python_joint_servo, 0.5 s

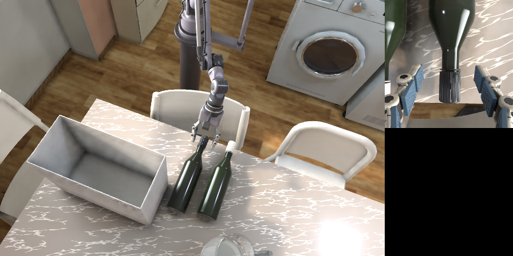R joints -32 34 146 -16 67 -145, 478 229 80, 47 0 -88, 1 -100 0, 66. Camera 949 315 1081, -45 -13 -88, -36 93 5
arm.servo_j([-0.557, 0.589, 2.556, -0.272, 1.163, -2.534])
arm.gripper.move(0.066)

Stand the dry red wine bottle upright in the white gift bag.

arm.servo_j([-0.547, 0.717, 2.672, -0.271, 1.162, -2.535])
